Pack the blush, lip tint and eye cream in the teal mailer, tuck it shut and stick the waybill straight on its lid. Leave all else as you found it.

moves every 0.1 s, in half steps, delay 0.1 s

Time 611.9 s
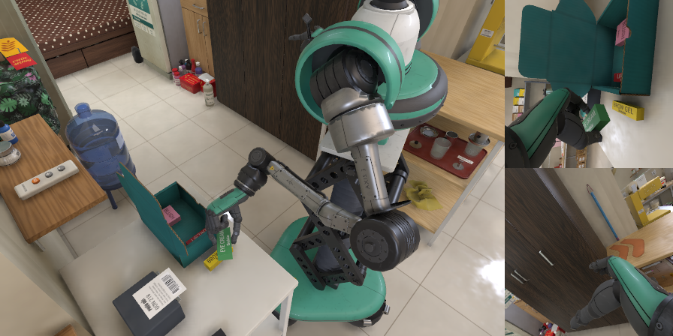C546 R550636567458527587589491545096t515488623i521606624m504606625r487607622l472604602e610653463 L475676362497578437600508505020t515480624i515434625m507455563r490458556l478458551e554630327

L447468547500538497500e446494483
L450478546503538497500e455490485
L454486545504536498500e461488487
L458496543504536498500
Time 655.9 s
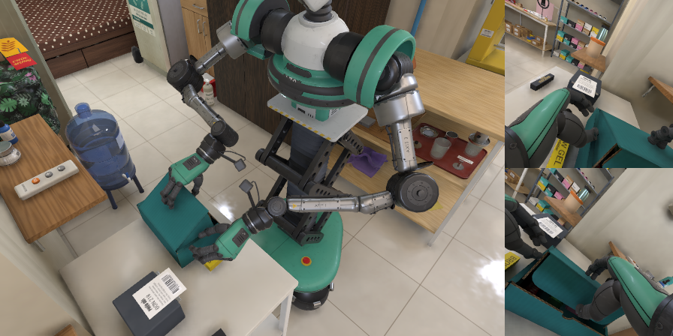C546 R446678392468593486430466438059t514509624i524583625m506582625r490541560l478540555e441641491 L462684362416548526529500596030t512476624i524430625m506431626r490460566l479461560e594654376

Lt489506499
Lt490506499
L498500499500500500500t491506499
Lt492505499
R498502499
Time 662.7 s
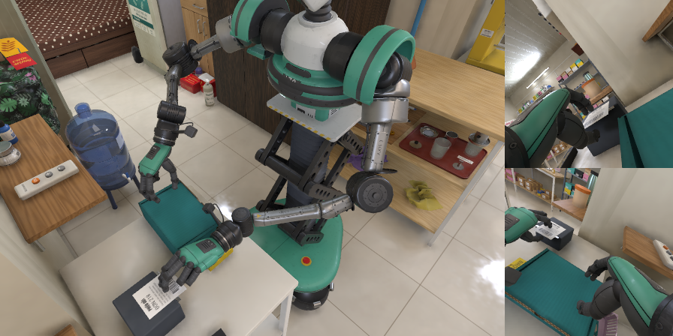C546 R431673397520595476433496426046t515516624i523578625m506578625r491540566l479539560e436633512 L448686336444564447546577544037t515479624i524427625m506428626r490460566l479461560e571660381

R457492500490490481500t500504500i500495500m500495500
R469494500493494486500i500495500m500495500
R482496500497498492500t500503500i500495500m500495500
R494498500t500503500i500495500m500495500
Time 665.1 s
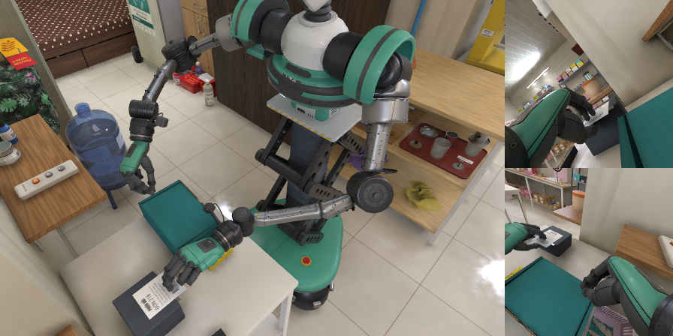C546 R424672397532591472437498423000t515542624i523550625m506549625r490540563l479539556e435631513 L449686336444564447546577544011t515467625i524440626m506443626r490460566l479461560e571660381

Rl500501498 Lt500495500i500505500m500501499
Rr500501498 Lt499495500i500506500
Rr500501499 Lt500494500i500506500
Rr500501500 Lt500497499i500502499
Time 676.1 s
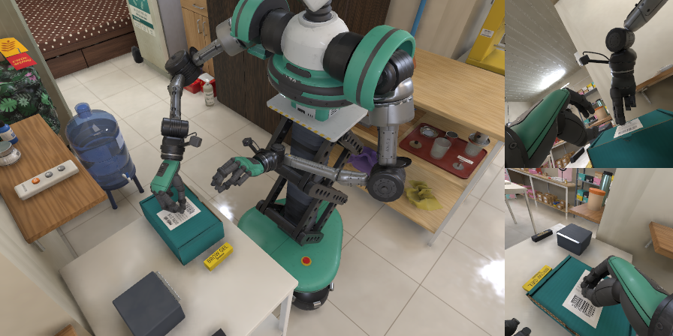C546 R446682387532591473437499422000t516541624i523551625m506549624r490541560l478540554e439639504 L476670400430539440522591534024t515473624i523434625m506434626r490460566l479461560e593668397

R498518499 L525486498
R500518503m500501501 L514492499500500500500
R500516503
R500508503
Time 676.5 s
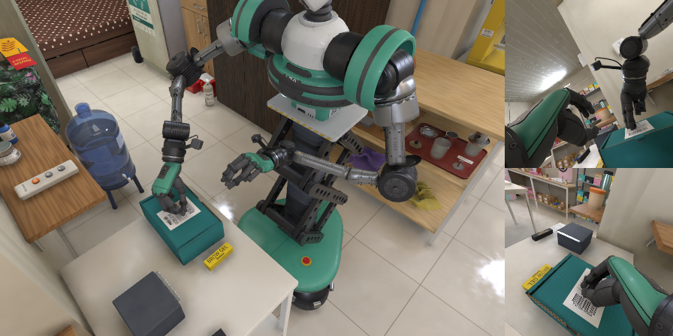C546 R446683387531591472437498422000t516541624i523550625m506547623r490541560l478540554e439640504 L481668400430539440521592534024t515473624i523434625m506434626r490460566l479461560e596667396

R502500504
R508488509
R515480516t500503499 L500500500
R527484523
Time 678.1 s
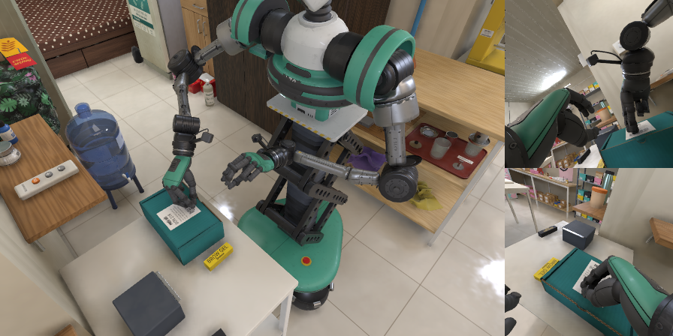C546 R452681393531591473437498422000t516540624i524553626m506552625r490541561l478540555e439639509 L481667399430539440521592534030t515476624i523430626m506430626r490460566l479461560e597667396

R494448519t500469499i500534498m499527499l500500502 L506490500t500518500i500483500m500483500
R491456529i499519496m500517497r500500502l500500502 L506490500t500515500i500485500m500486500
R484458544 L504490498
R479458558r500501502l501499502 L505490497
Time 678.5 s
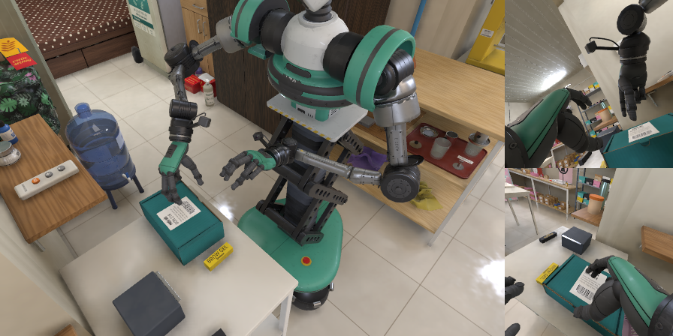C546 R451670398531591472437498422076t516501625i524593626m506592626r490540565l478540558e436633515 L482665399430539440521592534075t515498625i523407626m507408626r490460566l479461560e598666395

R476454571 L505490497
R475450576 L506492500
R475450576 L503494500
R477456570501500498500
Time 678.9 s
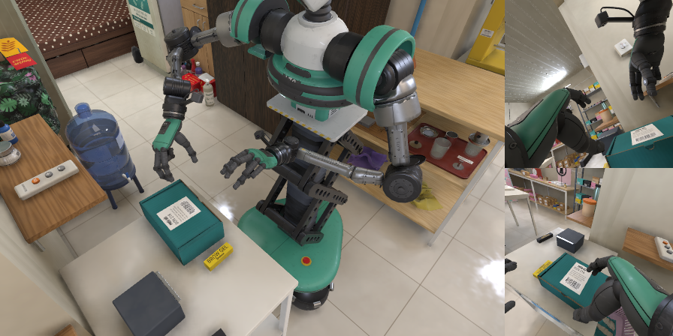C546 R446661410531591472437498422079t515500624i524594626m507594625r490540566l479539560e436625527 L483663398430539440521592534079t515500625i523406626m507406626r490460566l479461560e599665395

R482464555 L500500500
R486474541
R492486522
hold
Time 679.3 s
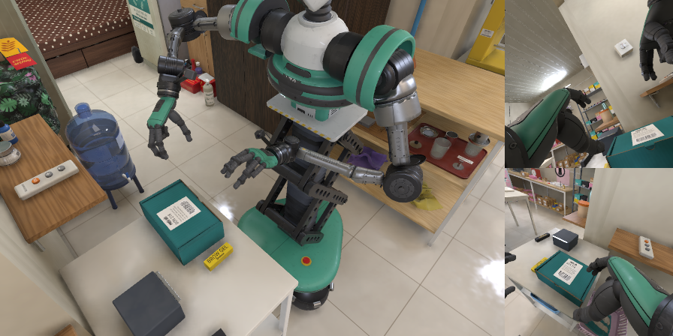C546 R442653423531591472437498422079t515500624i524594626m507594625r490540566l479539560e439614541 L483663398430539440521592534079t515500625i523406626m507406626r490460566l479461560e599665395

hold
hold
hold
hold
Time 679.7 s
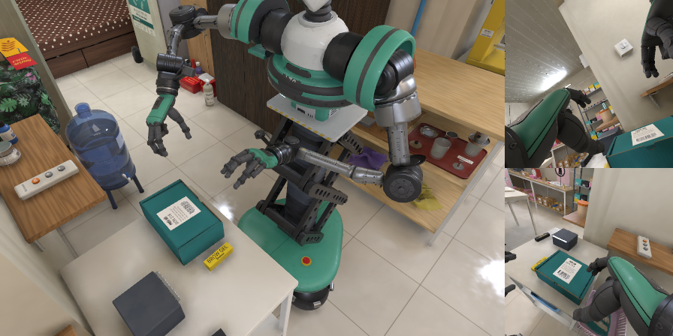C546 R442652423532591473437498422079t515500624i524594626m507594625r490540566l479539560e439614541 L483663398430539440521592534079t515500625i523406626m507406626r490460566l479461560e599665395

L502498501
hold
hold
hold
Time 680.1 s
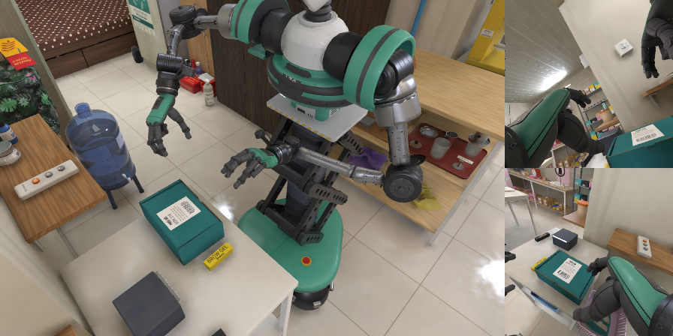C546 R442652423531591473437498422079t515500624i524594626m507594625r490540566l479539560e439614541 L484663398430539440521592534079t515500625i523406626m507406626r490460566l479461560e599665395

hold
hold
hold
hold
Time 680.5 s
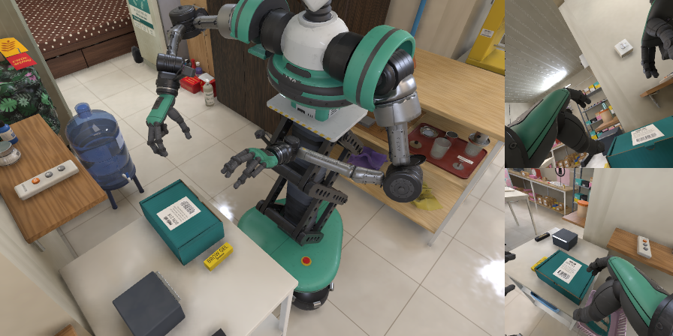C546 R442652423531591473437498422079t515500624i524594626m507594625r490540566l479539560e439614541 L484663398430539440521592534079t515500625i523406626m507406626r490460566l479461560e599665395

done
